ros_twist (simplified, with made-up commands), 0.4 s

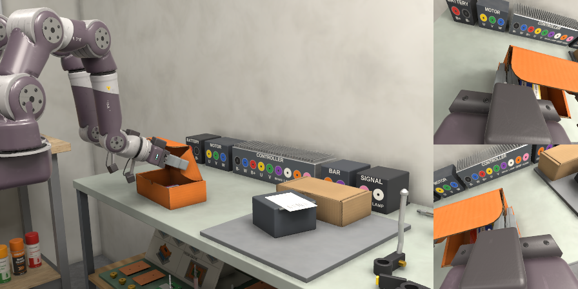R 529 -65 125, 90 -8 -44, -11 -99 -4, 6. L 529 116 126, 90 4 -44, 6 -100 3, 6. Base. Camera -153 -1247 464, 55 81 -21, 82 -57 -3

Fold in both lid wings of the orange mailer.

right_twist: {linear: {x: -0.035, y: 0.000, z: -0.054}, angular: {x: -0.05, y: -0.71, z: 0.06}}
right_gripper: {position: 0.000}
left_twist: {linear: {x: -0.034, y: 0.004, z: -0.054}, angular: {x: 0.01, y: -0.74, z: -0.07}}
left_gripper: {position: 0.000}
cmd_vel: {linear: {x: 0.000, y: 0.000}, angular: {z: 0.000}}
